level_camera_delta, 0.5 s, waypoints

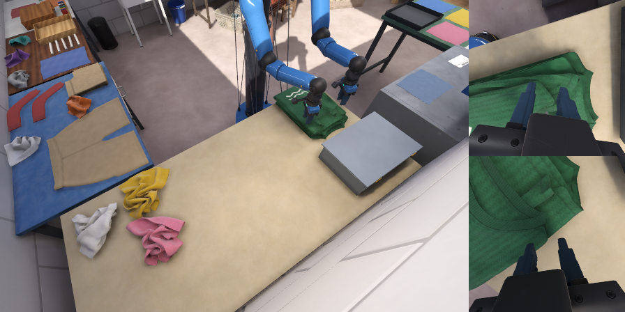R 342 883 762, 3 100 3, 10 3 -99, 34. L 555 883 885, 3 100 -3, 10 -4 -99, 34. Base. Camera 1792, -5 85 52, 100 6 0

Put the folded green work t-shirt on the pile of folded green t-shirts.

R509506505497462502503 L491505495502462504503 B500500500
